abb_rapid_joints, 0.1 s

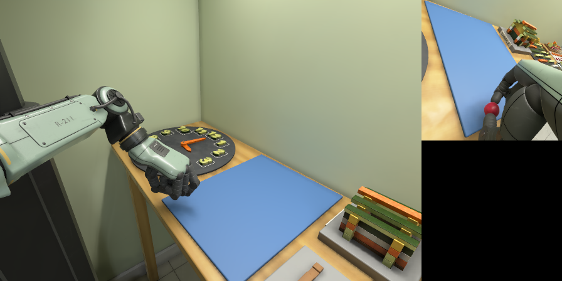R joints -95 -30 119 -38 -89 90, 189 202 899, 2 0 -100, 99 11 2, 10, tips 23 35 129, 24 75 130, 8 53 78, -13 50 70. Torso joints 827. Base. Camera 415 -185 1270, -28 85 -44, 95 32 0
MoveAbsJ [-95.2,-29.7,118.7,-38.1,-88.9,89.7], vmax, fine, tool0;
g_MoveTo 9.6;
Set_thumb [22.6,35.4,128.7];
Set_index [24.1,74.9,130.4];
Set_middle [8.2,53.2,78.0];
Set_ring [-13.2,50.3,69.7];
Set_torso [827.4];
Set_base [0.0,0.0,0.0];

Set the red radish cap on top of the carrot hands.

MoveAbsJ [-95.7,-29.3,118.9,-38.1,-88.5,88.3], vmax, fine, tool0;
g_MoveTo 5.5;
Set_thumb [22.6,37.3,127.8];
Set_index [24.2,71.6,129.0];
Set_middle [8.2,53.2,77.9];
Set_ring [-13.2,50.3,69.6];
